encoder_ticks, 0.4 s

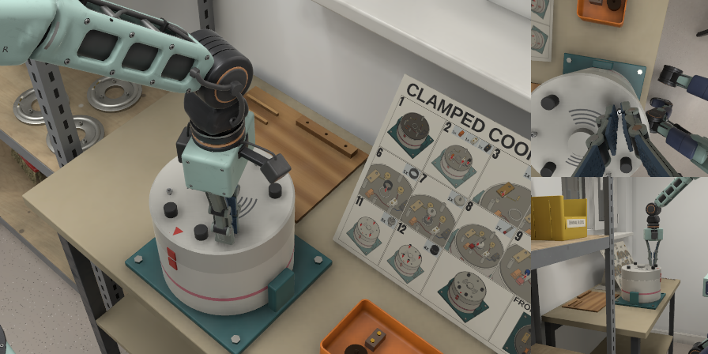R joints 41 13 33 121 -10 48 -124, 410 -73 920, 0 0 -100, -85 -52 0, 8. Torso joints 288. Base. Camera 43 -602 1754, 42 51 -75, 76 -65 -2
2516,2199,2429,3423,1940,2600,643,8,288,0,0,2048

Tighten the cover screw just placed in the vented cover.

2433,2188,2335,3425,1971,2594,1154,0,288,0,0,2048
